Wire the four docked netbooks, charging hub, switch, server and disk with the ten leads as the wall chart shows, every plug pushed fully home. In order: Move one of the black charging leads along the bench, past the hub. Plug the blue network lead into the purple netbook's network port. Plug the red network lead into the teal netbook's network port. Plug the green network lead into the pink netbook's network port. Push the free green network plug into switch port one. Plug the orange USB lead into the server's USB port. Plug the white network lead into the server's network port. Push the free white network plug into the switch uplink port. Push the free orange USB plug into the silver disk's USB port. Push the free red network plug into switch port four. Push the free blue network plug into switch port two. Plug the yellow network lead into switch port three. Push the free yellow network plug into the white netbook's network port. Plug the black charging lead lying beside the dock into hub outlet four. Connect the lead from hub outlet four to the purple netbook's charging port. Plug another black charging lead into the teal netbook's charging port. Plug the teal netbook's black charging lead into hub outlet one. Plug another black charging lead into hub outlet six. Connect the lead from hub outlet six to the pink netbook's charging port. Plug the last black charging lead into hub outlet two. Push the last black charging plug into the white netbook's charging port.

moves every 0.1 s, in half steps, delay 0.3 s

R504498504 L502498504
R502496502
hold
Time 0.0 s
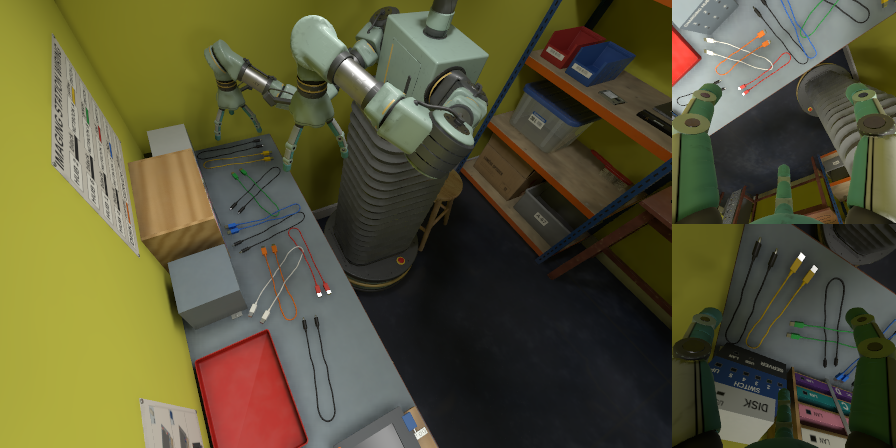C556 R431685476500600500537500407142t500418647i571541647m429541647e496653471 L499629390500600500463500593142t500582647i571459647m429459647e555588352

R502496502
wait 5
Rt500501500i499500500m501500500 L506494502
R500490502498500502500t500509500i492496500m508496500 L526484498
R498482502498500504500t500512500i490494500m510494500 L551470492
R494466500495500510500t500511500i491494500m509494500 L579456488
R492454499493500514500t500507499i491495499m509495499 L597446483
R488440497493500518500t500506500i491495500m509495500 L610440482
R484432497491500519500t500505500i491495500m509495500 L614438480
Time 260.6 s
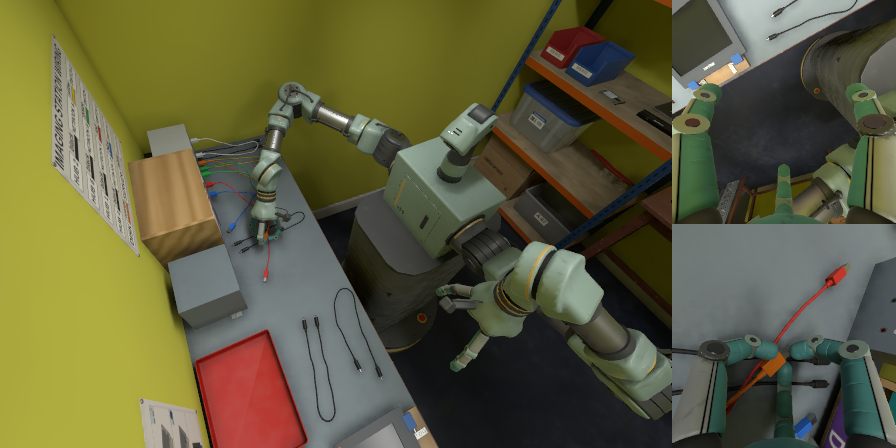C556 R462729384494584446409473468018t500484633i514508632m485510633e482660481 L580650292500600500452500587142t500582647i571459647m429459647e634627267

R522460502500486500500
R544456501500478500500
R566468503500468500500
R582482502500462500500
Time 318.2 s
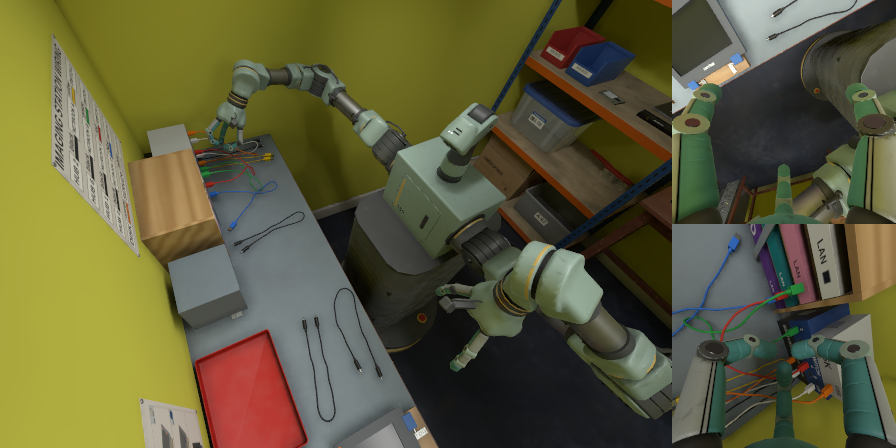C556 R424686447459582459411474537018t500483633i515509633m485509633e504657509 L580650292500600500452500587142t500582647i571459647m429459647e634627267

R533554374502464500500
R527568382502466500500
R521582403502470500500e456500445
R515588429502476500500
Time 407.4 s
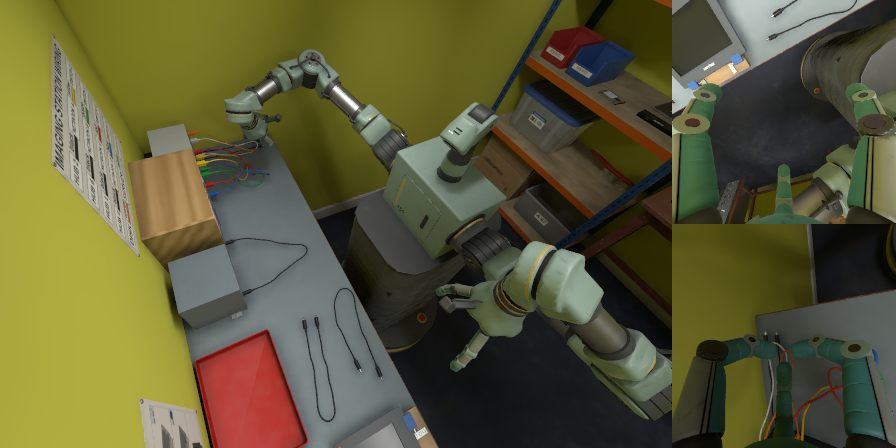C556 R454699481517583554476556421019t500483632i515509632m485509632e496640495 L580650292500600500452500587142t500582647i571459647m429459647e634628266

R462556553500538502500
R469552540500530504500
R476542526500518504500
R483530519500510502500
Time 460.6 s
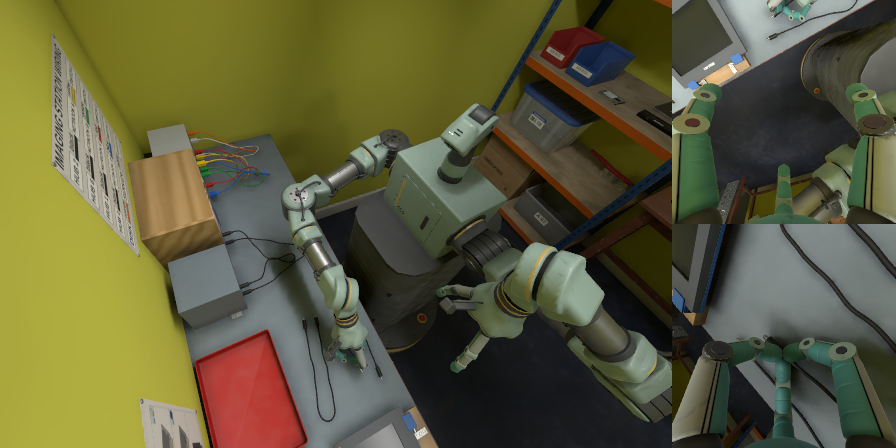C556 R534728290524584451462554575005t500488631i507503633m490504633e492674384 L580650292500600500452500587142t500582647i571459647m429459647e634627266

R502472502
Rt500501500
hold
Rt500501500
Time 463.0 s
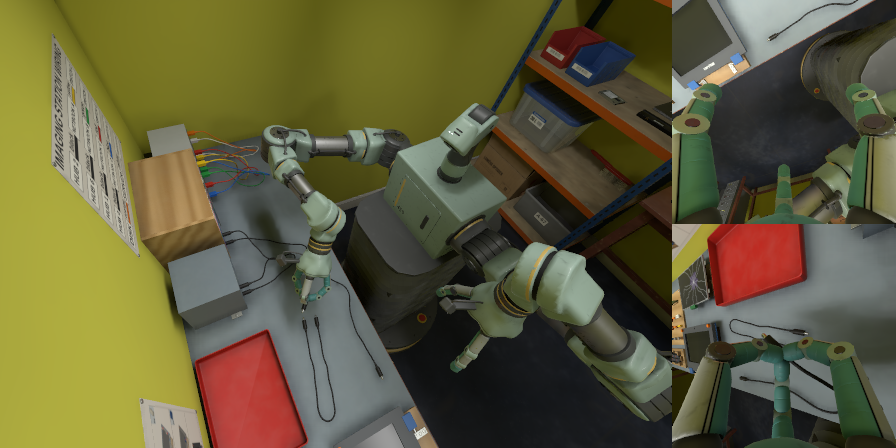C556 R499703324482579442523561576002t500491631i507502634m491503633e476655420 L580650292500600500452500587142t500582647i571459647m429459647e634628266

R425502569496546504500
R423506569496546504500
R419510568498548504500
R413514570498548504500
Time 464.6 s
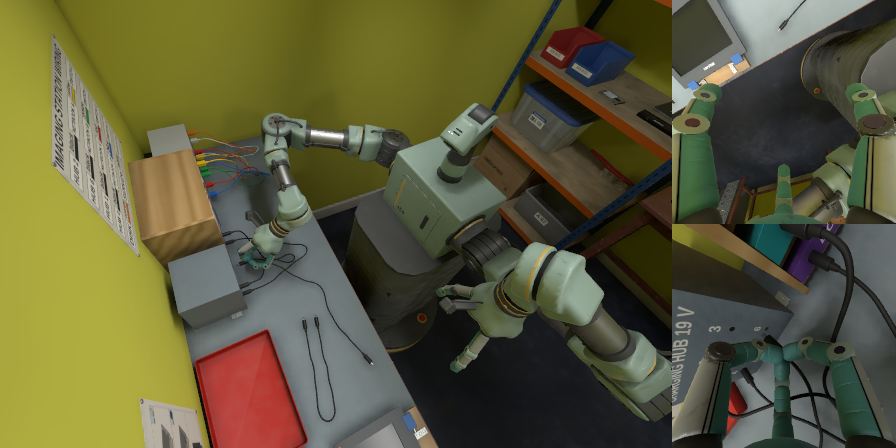C556 R453719359439574471566567532002t500491631i507502634m491503633e472663444 L580650292500600500452500587142t500582647i571459647m429459647e634628266

R502498502
hold
hold
hold
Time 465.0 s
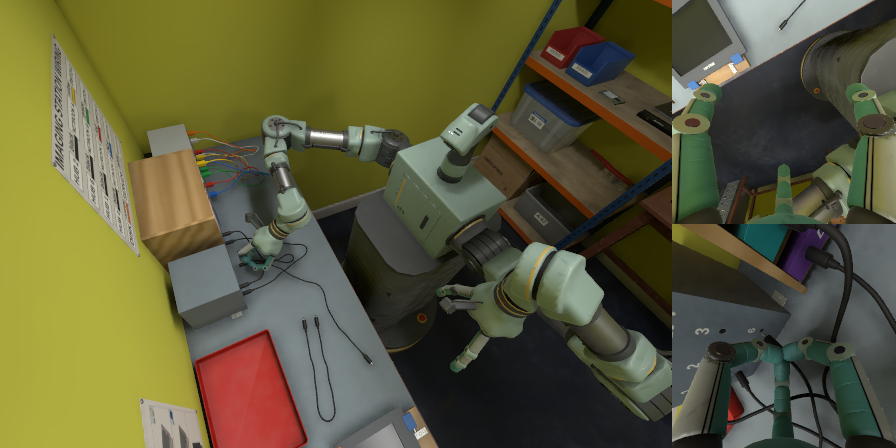C556 R453721359439574471566567532002t500491631i507502634m491503633e472665444 L580650292500600500452500587142t500582647i571459647m429459647e634628266

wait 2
R498496502500502498500
R494494502503506492500
R492492499503508490500e501488486
R494496498503506492500
R496500498
R498502498
R498502496
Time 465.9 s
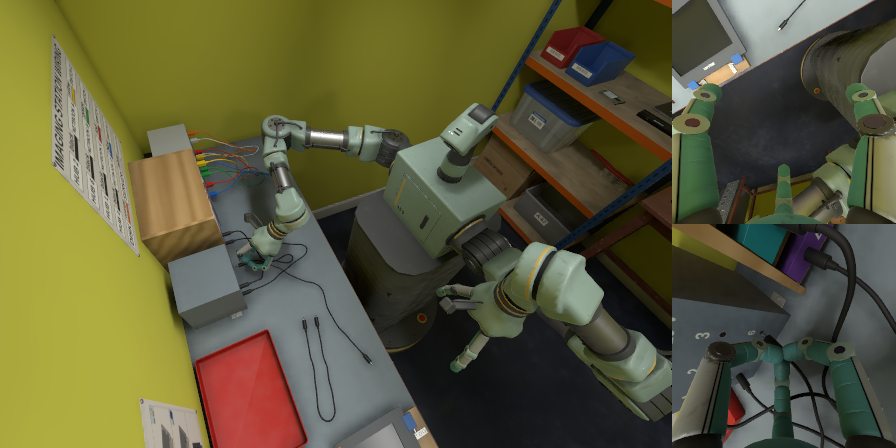C556 R452720359441576473569565531002t500491631i507502634m491503633e472664443 L580650292500600500452500587142t500582647i571459647m429459647e634628266

R498504496
R498502498
R496498500
R494494500
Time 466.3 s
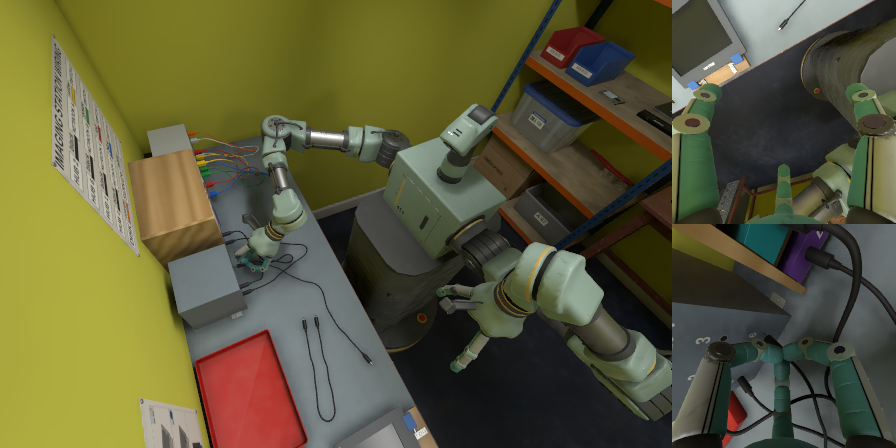C556 R452721358442577474571564531002t500491631i507502634m491503633e472663442 L580650292500600500452500587142t500582647i571459647m429459647e634628267

R494494502
R494494502
R494494500
R494496500
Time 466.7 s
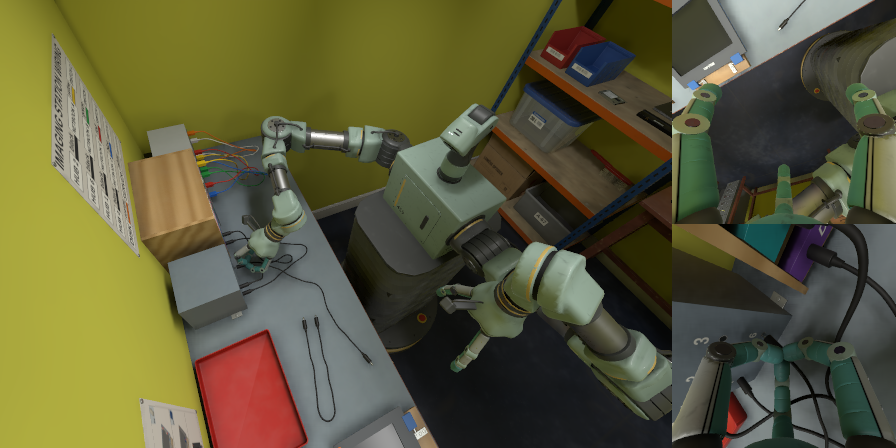C556 R451721358442577475571564531002t500491630i507502633m491503633e472664441 L580650292500600500452500587142t500582647i571459647m429459647e634628267

R494496500t500504498
hold
hold
R494496500
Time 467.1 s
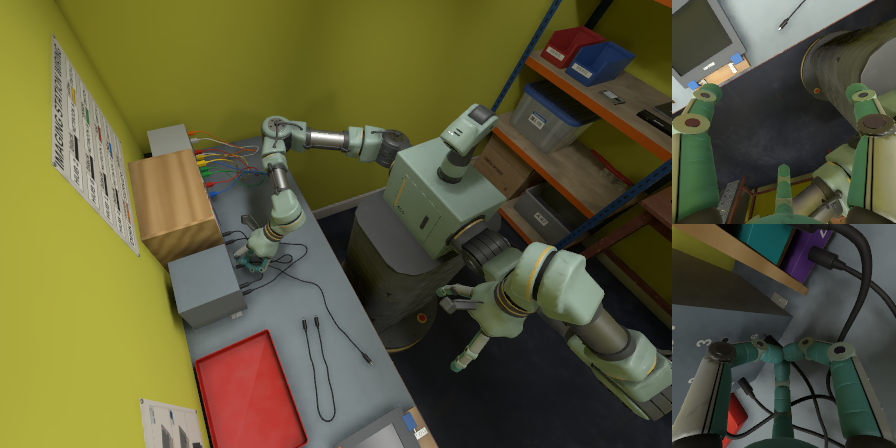C556 R451721358442577475571563531001t500492631i507502634m491503633e472664441 L580650292500600500452500587142t500582647i571459647m429459647e634628267

R490496499
R486496499
R484496499
R482496497
R480496495m512495492
R478498494
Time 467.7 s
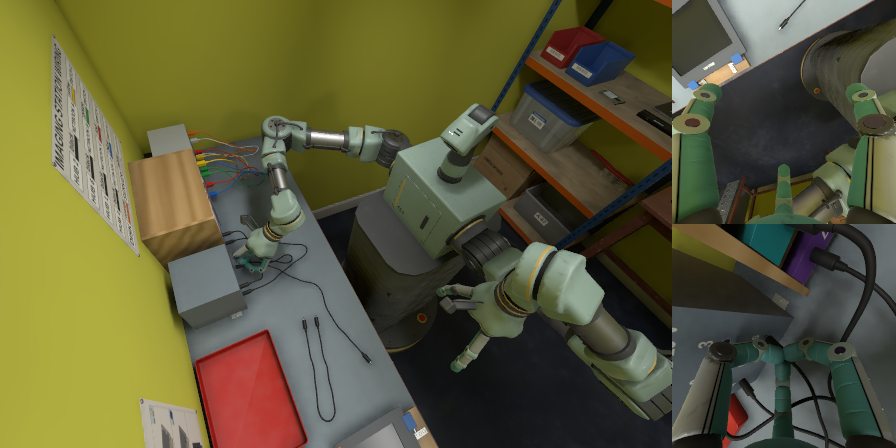C556 R451721358442577475571563531001t500492631i507503634m491504633e472664441 L580650292500600500452500587142t500582647i571459647m429459647e634628267

R476498494i487493491
R482498497
R482496497
hold
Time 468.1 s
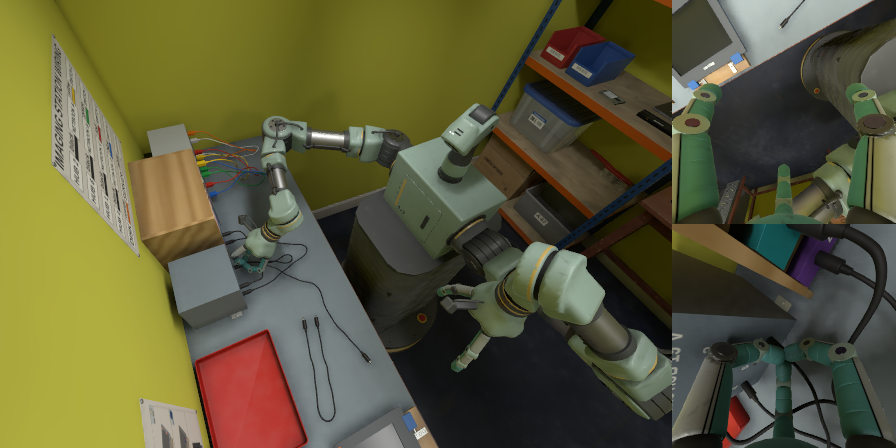C556 R449720357442577474571563531001t500493630i507504634m491505633e472664441 L581650292500600500452500587142t500582647i571459647m429459647e634628267

hold
R492498501i488492491m512493492
R498498504t500499500i492495494m508495495
R500498506t500494501i501500497m501500497
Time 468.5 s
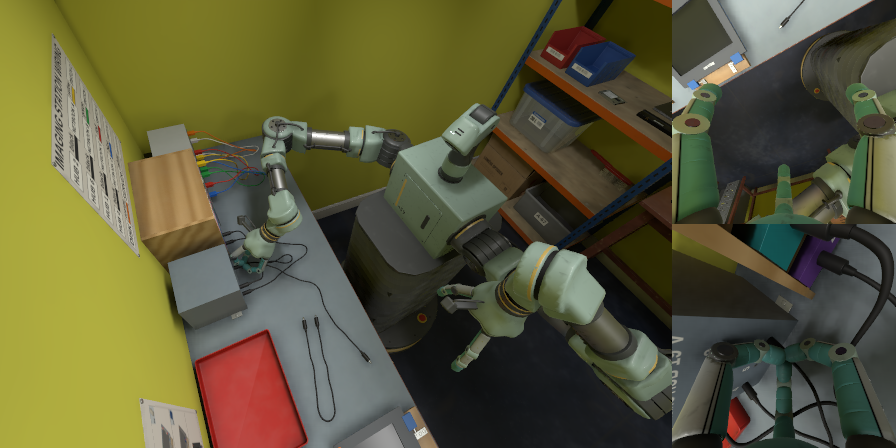C556 R449720357442578475571563531002t500494630i507505634m490506633e472664441 L581650292500600500452500587142t500582647i571459647m429459647e634628267

R502494506t500490502i507504499m495503499
R511472511500500500500t500490503i508505500
R527444516500496500500t500492503i507504501m495504501
R547418515500482500500t500494502i503502500m497502500
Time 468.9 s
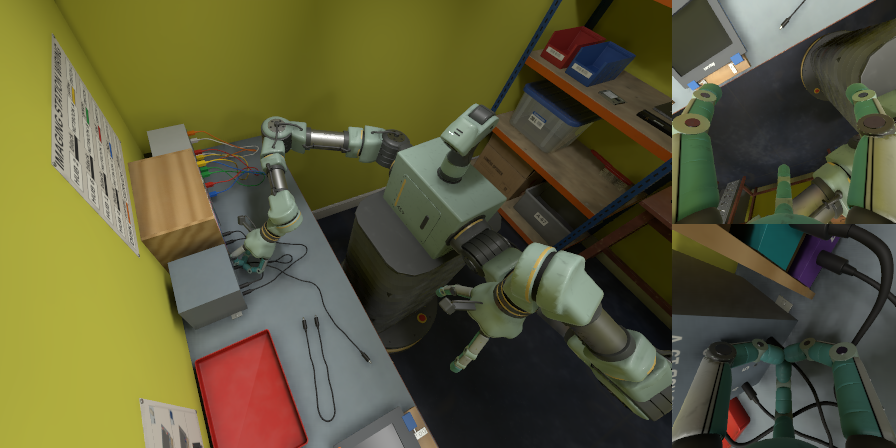C556 R449721357442577474571563531003t500492630i507504633m490505633e472664441 L580650292500600500452500587142t500582647i571459647m429459647e634628267

R565410511500470498500t500499500m499501500
R580420498502460498500t500501500
R590438480502454498500
R589462464502452498500t500501500
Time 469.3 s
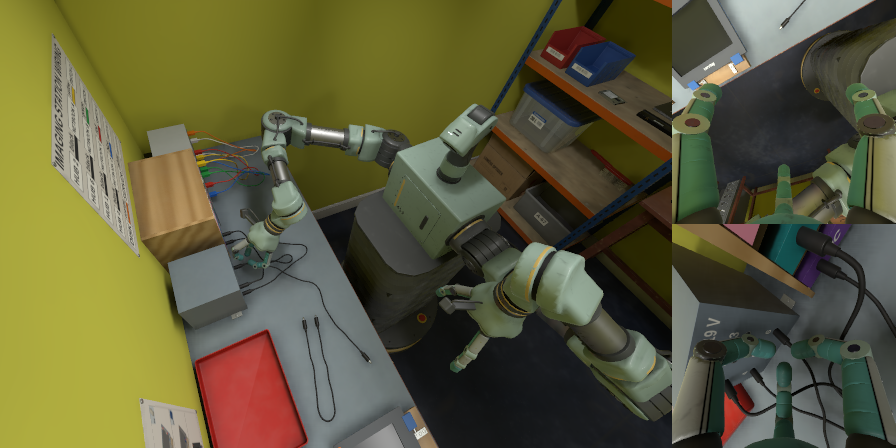C556 R452714359442577473570564533020t500481633i515509633m485509632e473660443 L580650292500600500452500587142t500582647i571459647m429459647e634628267

R586480452502450498500
R580494448502450496500e498502474
R576502445502450496500e498506466
R572504447500452498500
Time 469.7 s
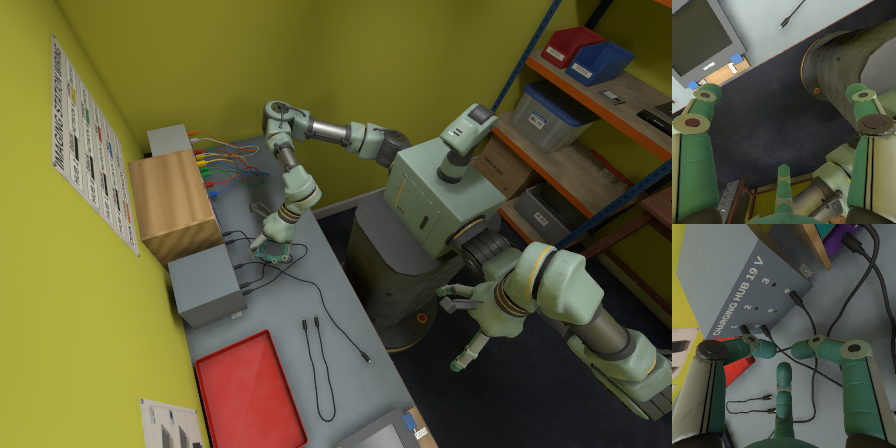C556 R466703356451578461560563549019t500482633i515509632m485509632e474654446 L580650292500600500452500587142t500582647i571459647m429459647e634628267

R570506447500452498500
R568506447502450498500
R566506449502450498500
R564506448502450498500
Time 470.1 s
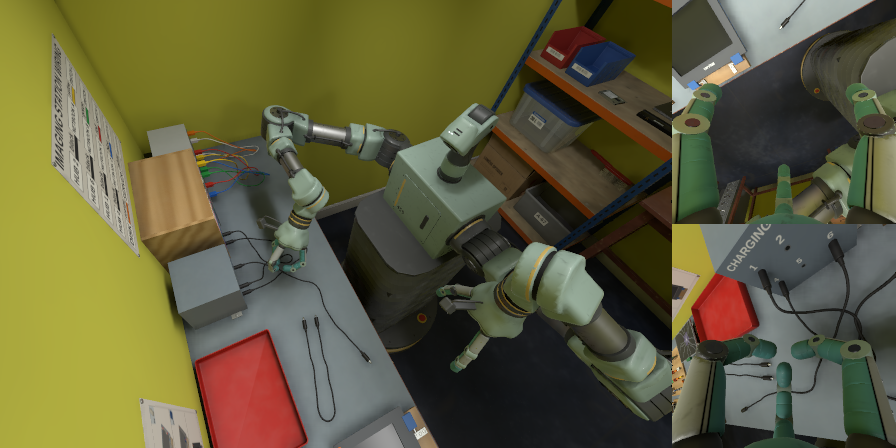C556 R480703345466579449543561567019t500482633i515509632m485509632e473654441 L580650292500600500452500587142t500582647i571459647m429459647e634628267

R564506448502452498500
R564506448502452498500
R566506449502452500500
R566506449500450500500
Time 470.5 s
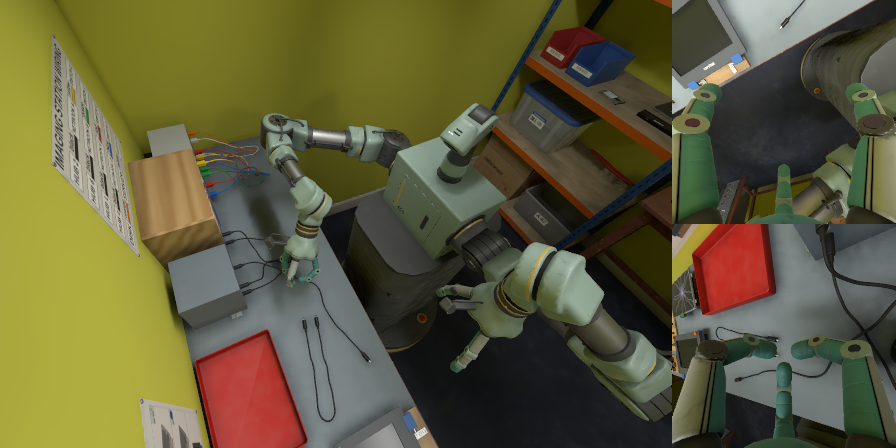C556 R491705336483580443523559577019t500482633i515509632m485509632e473656435 L580650292500600500452500587142t500582647i571459647m429459647e634628266

R566506447500450500500
R568506447502450500500
R568506445502452500500
R570506443502452500500
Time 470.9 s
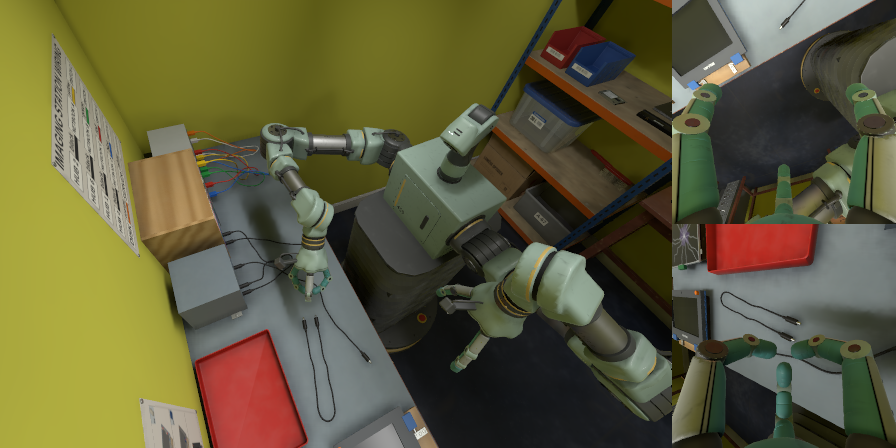C556 R502706327499581442501558581019t500482633i515509632m485509632e474658426 L580650292500600500452500587142t500582647i571459647m429459647e634628266

R572506441502452500500
R577506439502452500500
R579508435502452500500
R581510436500454500500
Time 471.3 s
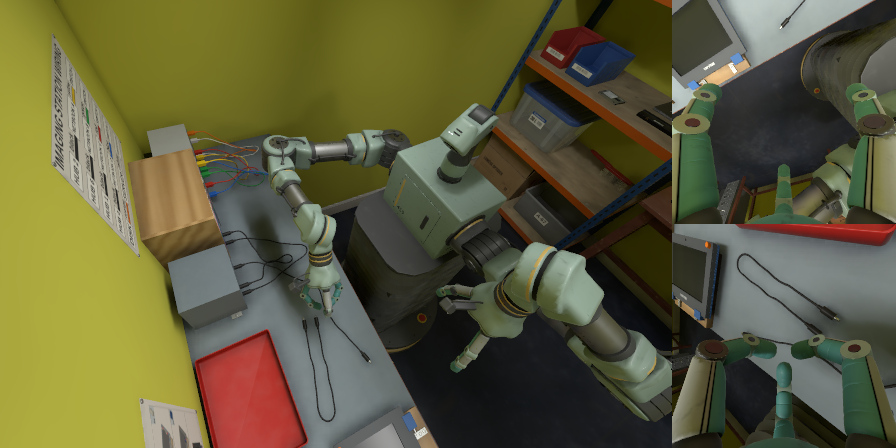C556 R512707319513582444482557580019t500482633i515509632m485509632e476660416 L580650292500600500452500587142t500582647i571459647m429459647e634628267

R579514435500456500500
R572518443500462500500
R559524454500470500500
R540528471500480500500
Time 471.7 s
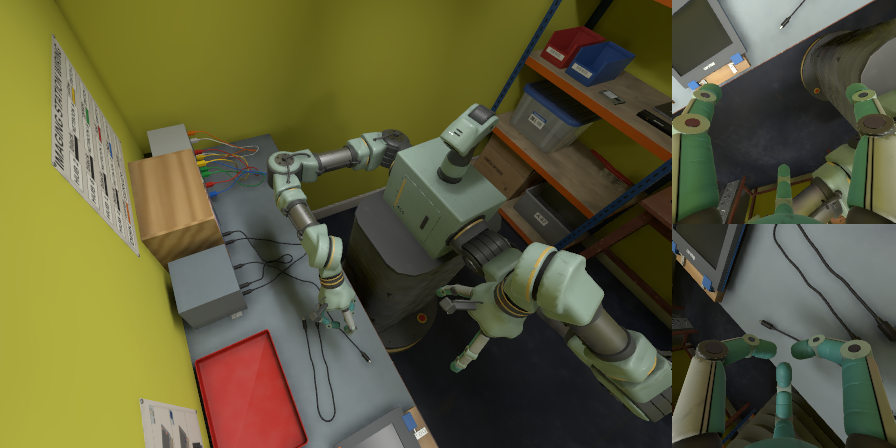C556 R527710307528583452458556572019t500482633i515509632m485509632e481662401 L580650292500600500452500587142t500582647i571459647m429459647e634627267

R521530485500488502500
R508520495
R504510500
hold
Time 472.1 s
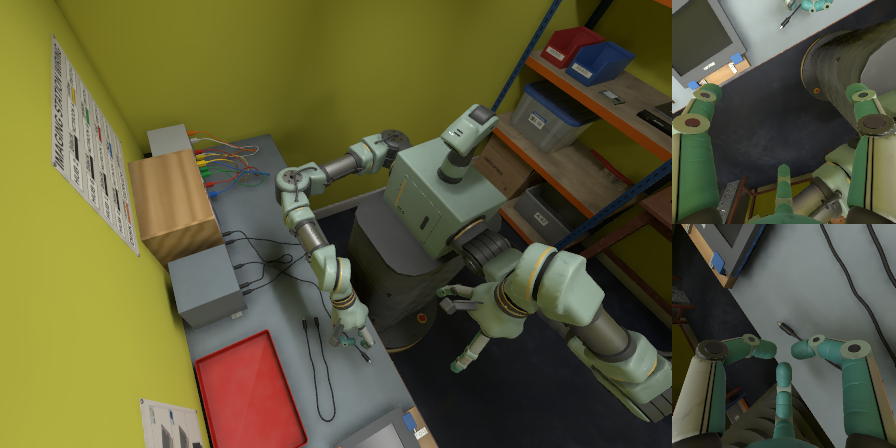C556 R536714299536583458447555564019t500482633i515509632m485509632e488665390 L580650292500600500452500587142t500582647i571459647m429459647e634627267

hold
hold
hold
hold
hold
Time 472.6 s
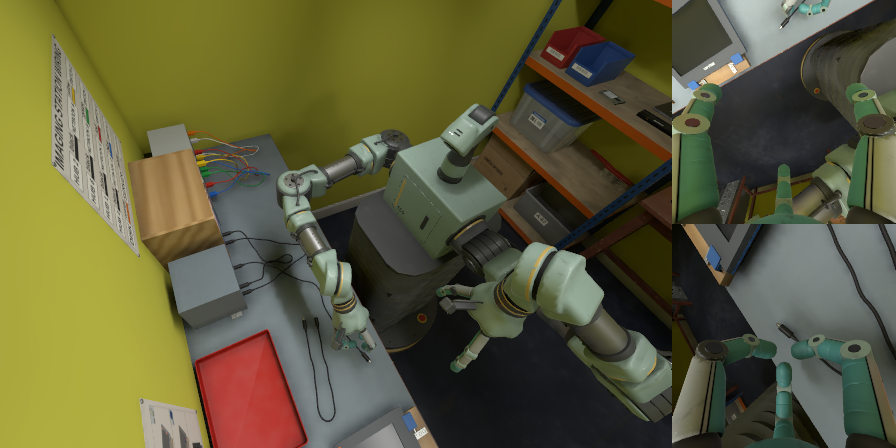C556 R537716299536583458445555563019t500482633i515509632m485509632e488667388 L580650292500600500452500587142t500582647i571459647m429459647e634627267

R506516496500498500500
R513536489
R517552485500496500500
R517554483
R513550489
R509544493
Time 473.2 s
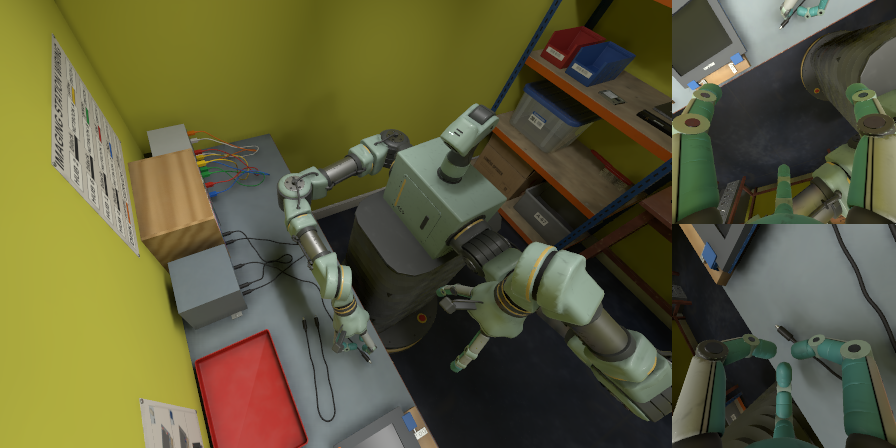C556 R538720297536583459445555563019t500482633i515509632m485509632e489668387 L580650292500600500452500587142t500582647i571459647m429459647e634627267

R506536498
R504526500
R502514502
hold
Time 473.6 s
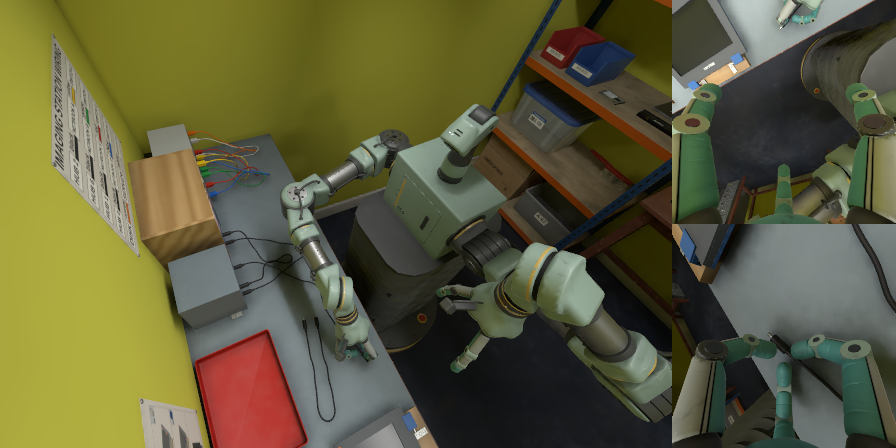C556 R540728295537584459444555562019t500482633i515509632m485509632e491674385 L580650292500600500452500587142t500582647i571459647m429459647e634627267

Rt500505500i496498501m504498501
hold
Rt500505499
R502504500500500500500t500499500i495498500m505498500
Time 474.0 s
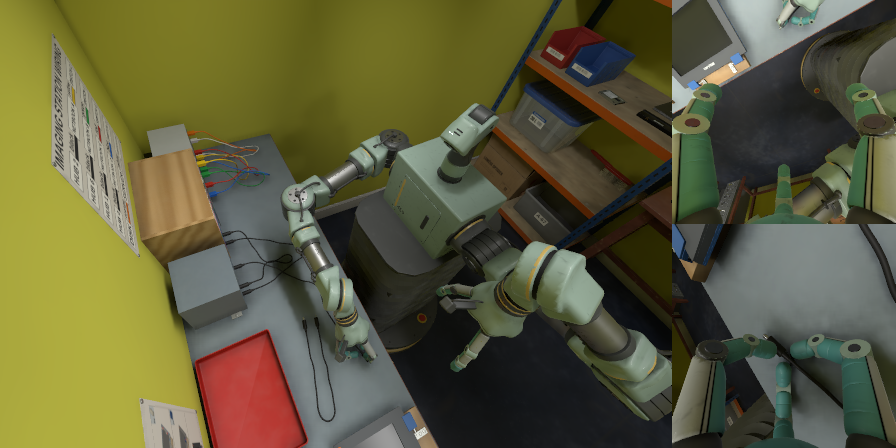C556 R540730295537584459444555562018t500483633i515508632m485508632e492676384 L580650292500600500452500587142t500582647i571459647m429459647e634627267

Rt500499500i495498499m505498499
Ri495498499m505498499
Ri495498500m501501500
Ri496498500
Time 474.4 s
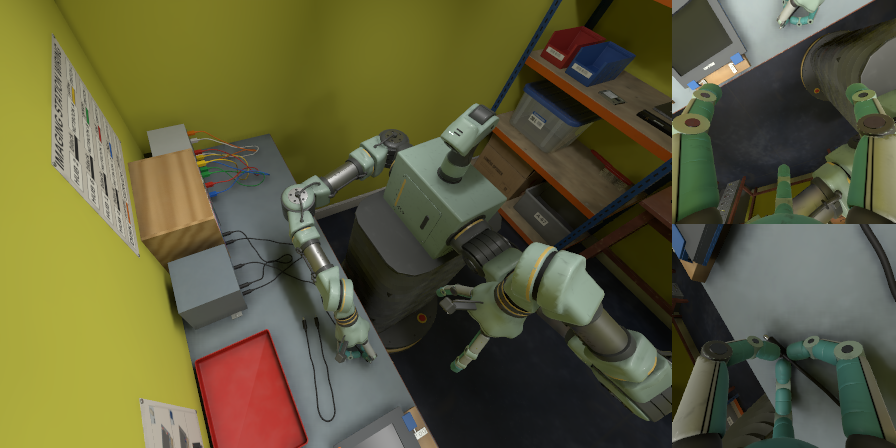C556 R540730295537584459444555562011t500486632i511506633m488506633e492676384 L580650292500600500452500587142t500582647i571459647m429459647e634627267

Rt500501500i498499498m504499498
Rt500504499i495498496m507498496
hold
R502500502
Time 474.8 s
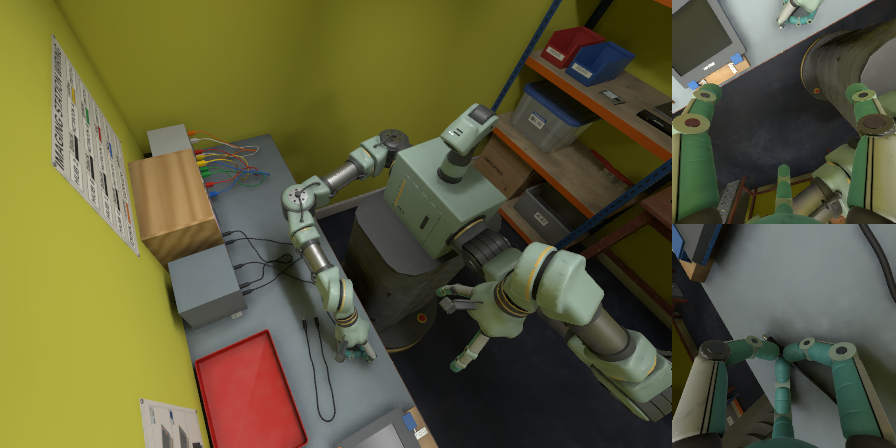C556 R540730295537584459444555562007t500485632i507504633m489504633e492676384 L580650292500600500452500587142t500582647i571459647m429459647e634627266

R502498502
R502496502
R502494502
R502490502
R502484504m506498497
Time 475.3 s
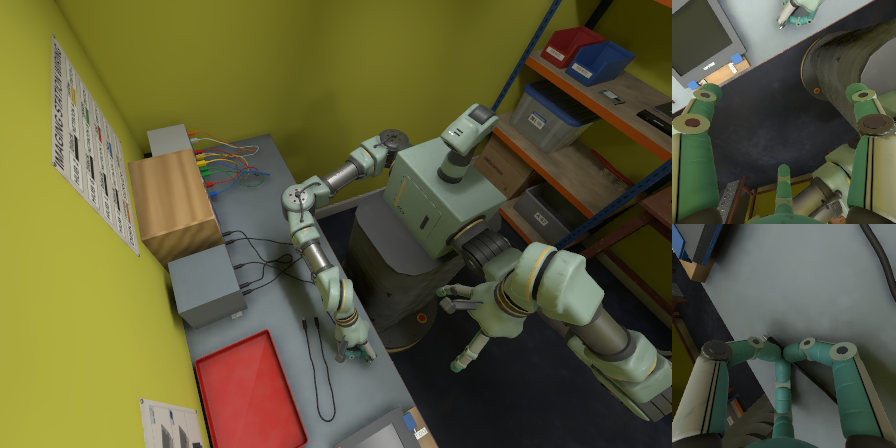C556 R540730295537584459444555562006t500487631i508504633m490505633e492676384 L580650292500600500452500587142t500582647i571459647m429459647e634627267

R502478504i496498497
R500470504
R500462502i495498497
R500458502
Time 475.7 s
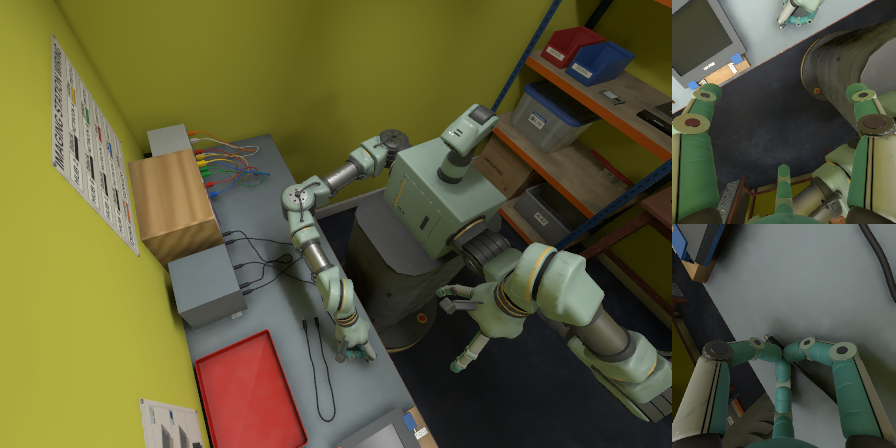C556 R540730295537584459444555562005t500488631i508504633m490504633e492675384 L580650292500600500452500587142t500582647i571459647m429459647e634627267

R502460502m504499498
R502468504
hold
hold
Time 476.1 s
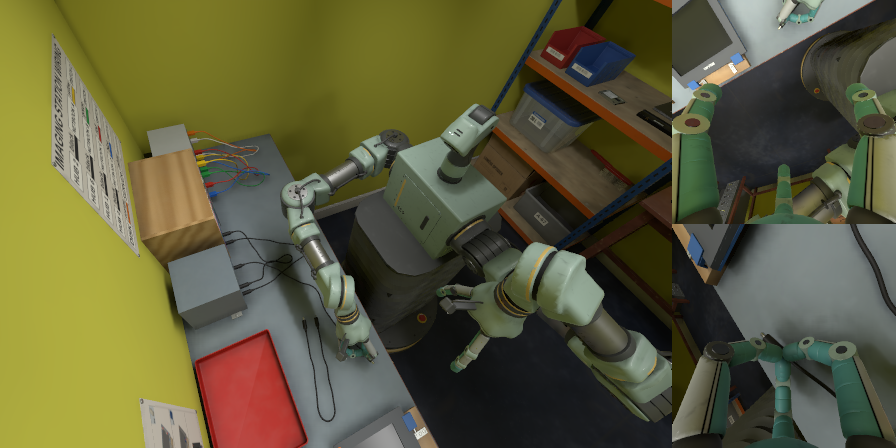C556 R540724295537584459444555562003t500489631i508503633m492504633e491672384 L580650292500600500452500587142t500582647i571459647m429459647e634627267

R500494502
hold
hold
R489472511500508500500
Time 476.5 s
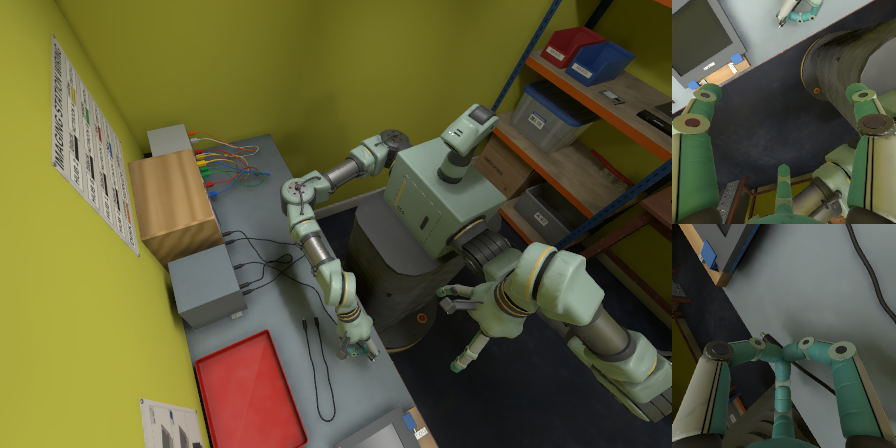C556 R540721295537584459444555562003t500489631i508503633m491503633e491670384 L580650292500600500452500587142t500582647i571459647m429459647e634627267

R474446524500516500500t500501500i494499497m506498497
R455424543500528500500
R440418560500536500500
R431426573500542500500t500501499i493498496m507498496
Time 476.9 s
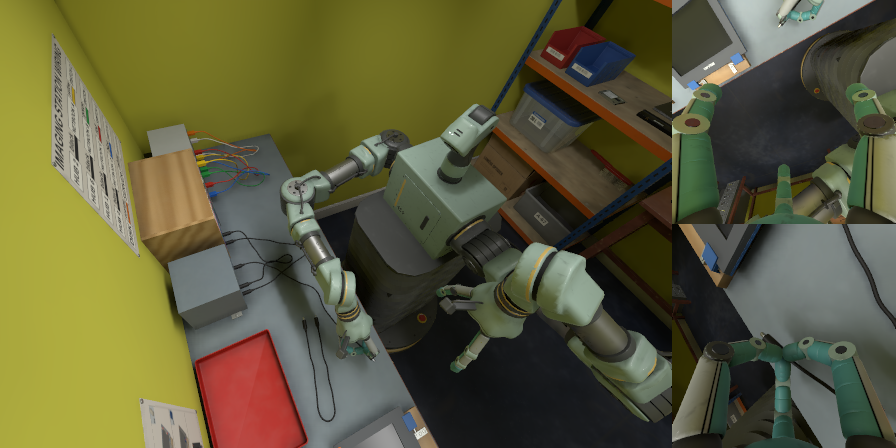C556 R539719295536584459445555563003t500489631i508503633m491503633e491669384 L580650292500600500452500587142t500582647i571459647m429459647e634627267

R426438581500546500500t500502499
R426456585500548500500t500501500m506498496
R428468585500548500500t500501500m507498496
R430476583500546500500t500502499i492498495m508498495
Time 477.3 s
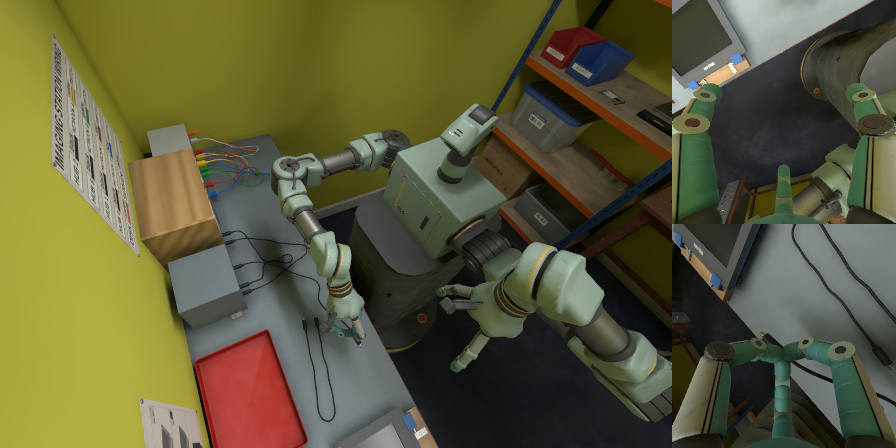C556 R531708303528584453457555572002t500490631i508502633m492503633e485660395 L580650292500600500452500587142t500582647i571459647m429459647e634627267

R432482581500546500500i491497494m509497494
R434484579498546500500t500503498i490497493
R436486580500548500500i490497494
R436486578500548500500t500503498i490497493m510496493
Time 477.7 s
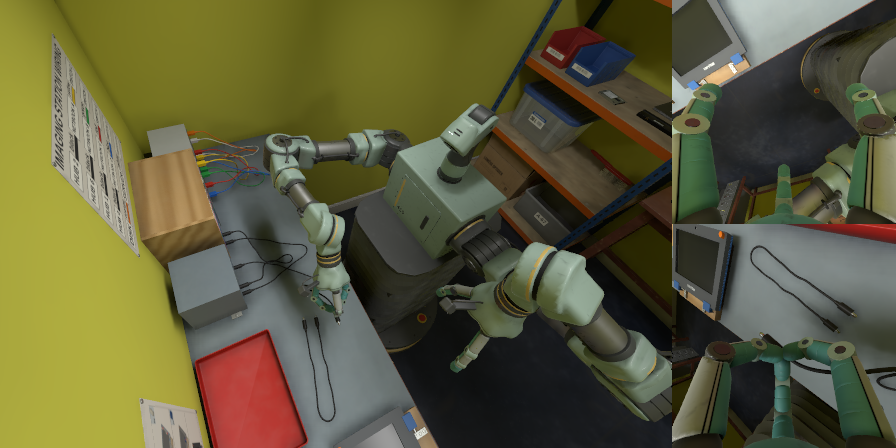C556 R517702318513583447480555581002t500491631i508502633m492503633e478654411 L580650292500600500452500587142t500582647i571459647m429459647e634628267

R436486576500548500500i490497494m509497494
R437486574500548500500i490497493m510496493
R439486574500548500500t500504498i489496492m511496492
R438488576500548500500i488496492e499482566
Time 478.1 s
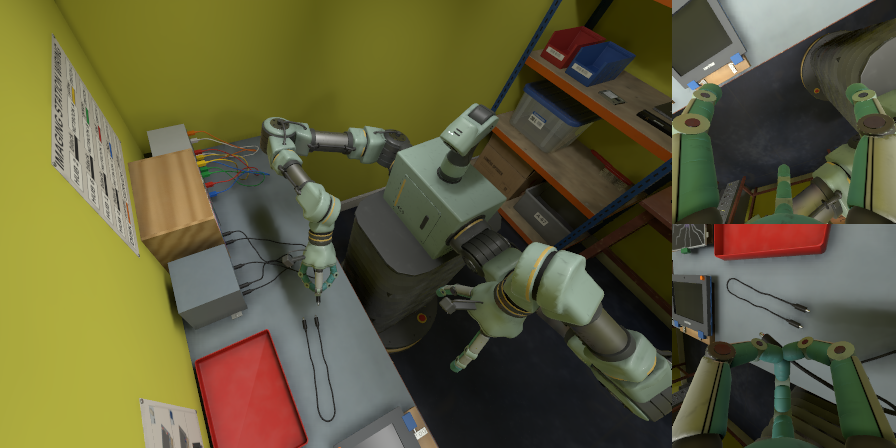C556 R505700330498583445503555583001t500491631i508502633m492503633e475651424 L580650292500600500452500587142t500582647i571459647m429459647e634628266

R436488576500546500500e501484566
R436490576500546500500e504484562
R436490576500548502500i489496492m511496493
R434490577500548502500t500502499i491497494m509497494
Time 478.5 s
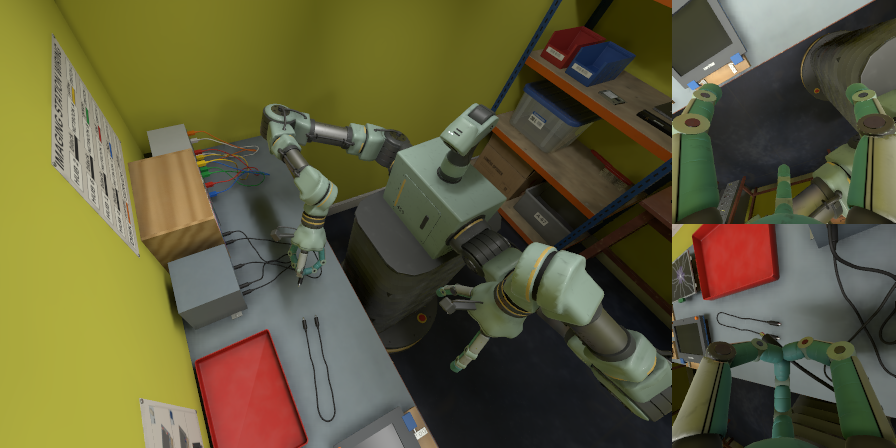C556 R495698342484583447525556579001t500491631i507502633m492503633e475649436 L580650292500600500452500587142t500582647i571459647m429459647e634628266

R434492577500548502500
R430492579500548500500
R428494581500548500500
R424494587500548500500
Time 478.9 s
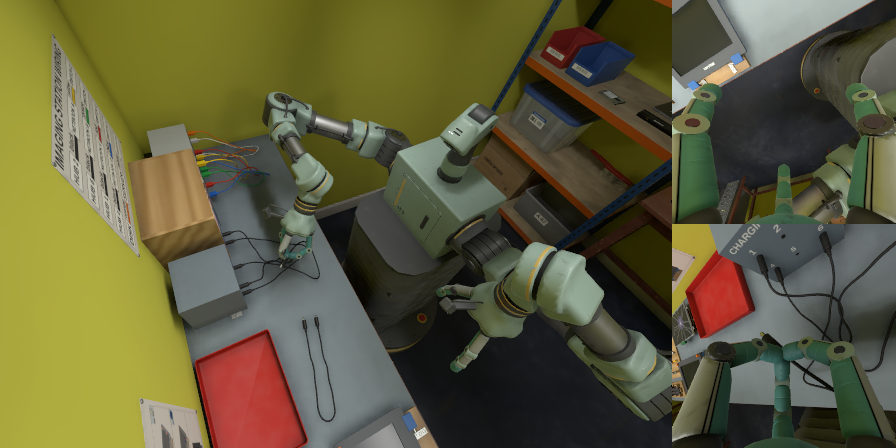C556 R483697355470583453545556570001t500491631i508502634m492502633e475646446 L580650292500600500452500587142t500582647i571459647m429459647e634628266

R419494588500546502500
R417496588500544502500
R416498584500542500500
R421500570500536500500
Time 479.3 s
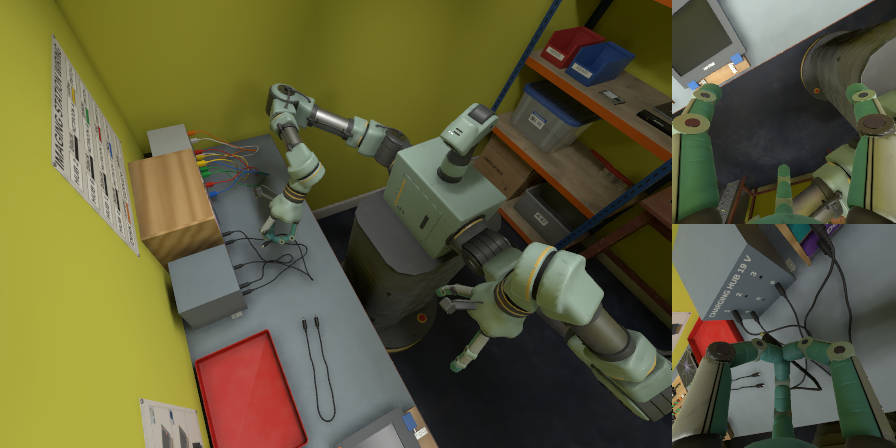C556 R473696366460583461560556557001t500491631i508502634m492502633e477646457 L580650292500600500452500587142t500582647i571459647m429459647e634628266

R426502555500528500500e510502531
R432504531500518502500e503506512
R437504512500510502500e498508498
R448504496e495506488
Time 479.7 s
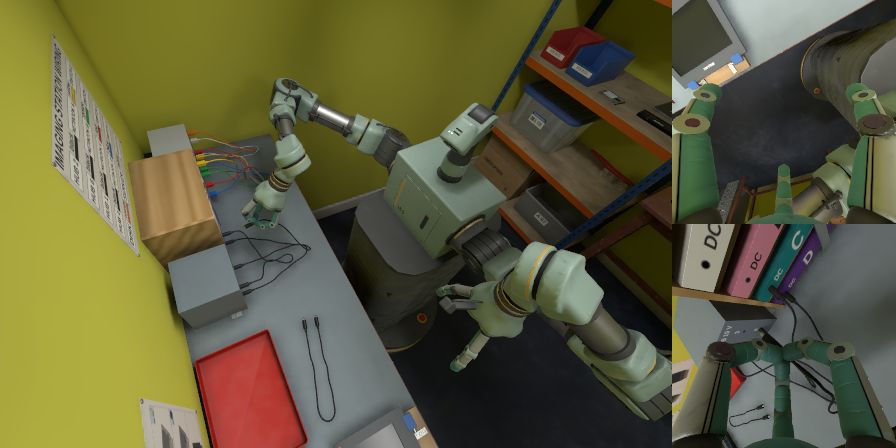C556 R457696381451583472573556540001t500491631i508502634m492502633e479648467 L580650292500600500452500587142t500582647i571459647m429459647e634628266

R461504489e493506483
R476500492e495504486
hold
hold
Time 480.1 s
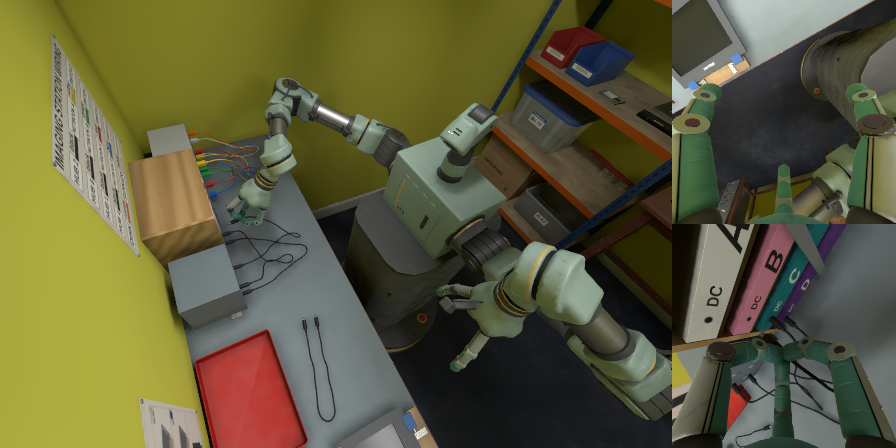C556 R447697383449583476575556535001t500491631i508502634m492502633e479648468 L580650292500600500452500587142t500582647i571459647m429459647e634628266

hold
hold
hold
R502498500
hold
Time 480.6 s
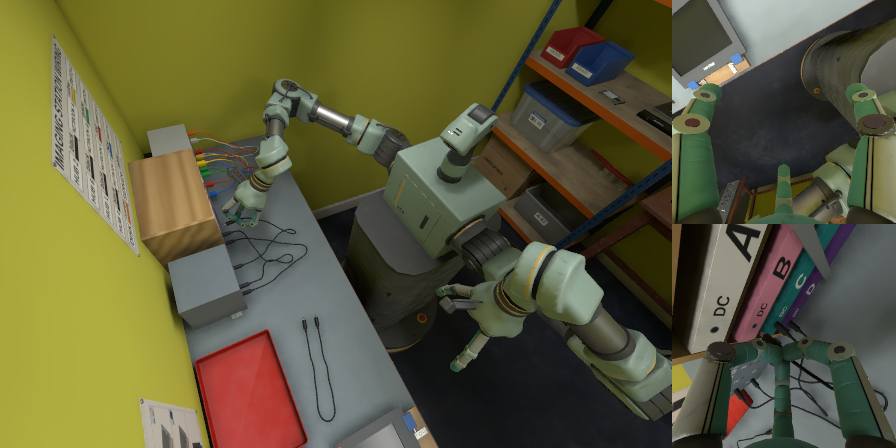C556 R445697382449582476574557535001t500491631i508502634m492502633e479649467 L580650292500600500452500587142t500582647i571459647m429459647e634628267

R504498500
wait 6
R498498500500502498500
R494500500
R492500497502502498500
R492500497
R494498500
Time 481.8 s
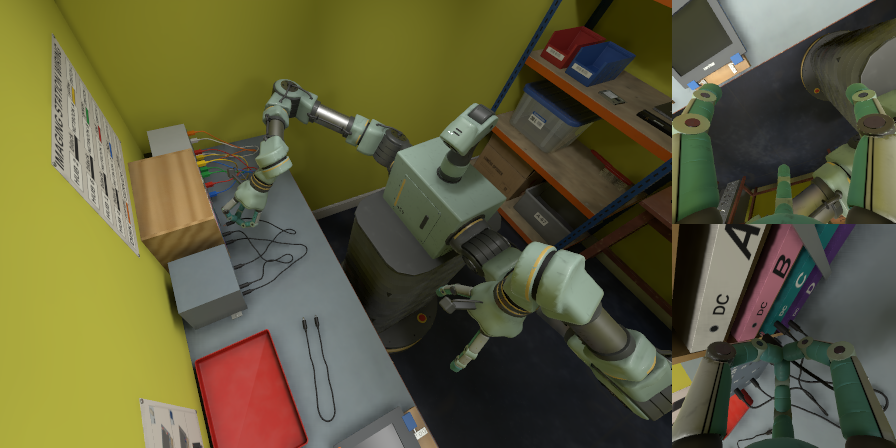C556 R445697382449583476575556535001t500491631i508502634m492502633e479649467 L580650292500600500452500587142t500582647i571459647m429459647e634628267

hold
hold
hold
hold
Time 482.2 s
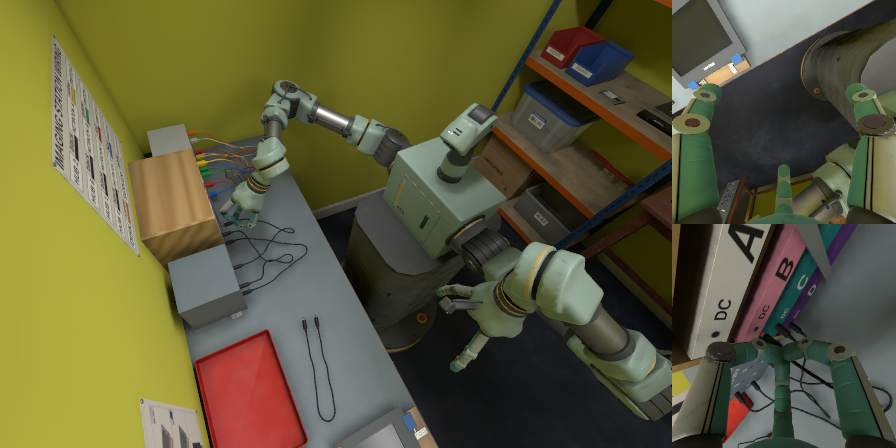C556 R443698381449583477575556535001t500491631i508502634m492502633e478649465 L580650292500600500452500587142t500582647i571459647m429459647e634628267

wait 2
R500496502498500502500
R500494502498502504500
R498492504496502506500
R498492504496502506500
R498494502498502506500
R498498498
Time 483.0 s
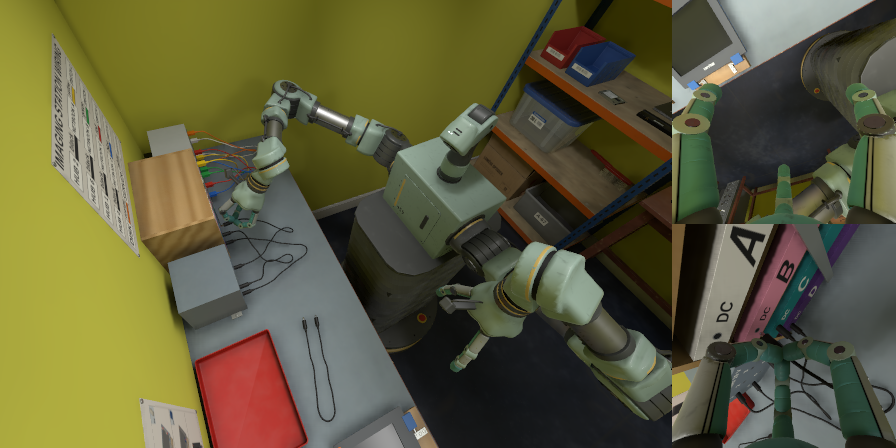C556 R443697382448582476575557534001t500491631i508502634m492502633e478649466 L580650292500600500452500587142t500582647i571459647m429459647e634628267

R498502496
R498504494
R498504496
R498504496
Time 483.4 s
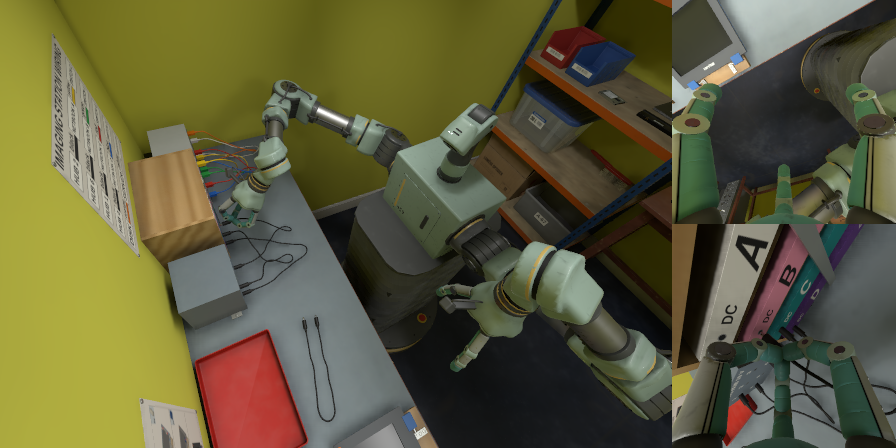C556 R442697381446580476574559533001t500491631i508502634m492502633e478649466 L580650292500600500452500587142t500582647i571459647m429459647e634628267

R496500496
R494496498
R494494500t500503498i490497493
R494492502i489496493m511496493
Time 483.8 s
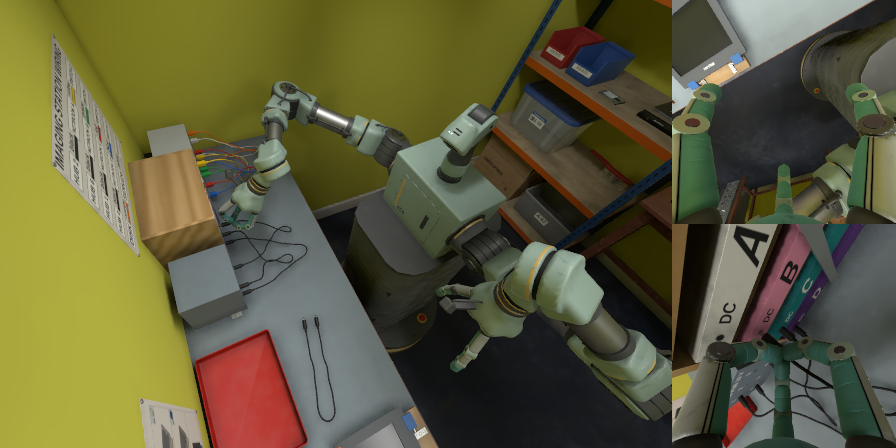C556 R442698381446580476574559533001t500491631i508502634m492503633e478649465 L580650292500600500452500587142t500582647i571459647m429459647e634628267

R494494502498500502500t500504498i488496492m512495492
R492494499t500504497i488495491
hold
Rt500504497
